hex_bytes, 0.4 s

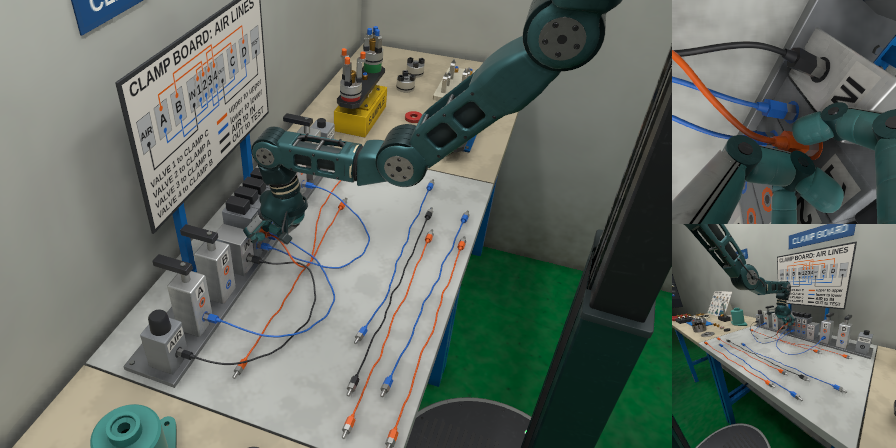R -150 897 1034, -39 91 16, -84 -42 35, 23, tips 0 29 104, 14 8 135, -13 7 135. Base. Camera 973, 0 64 77, 100 0 0

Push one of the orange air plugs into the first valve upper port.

8007BF7E1800800800F23800801802800800800800800800800800800
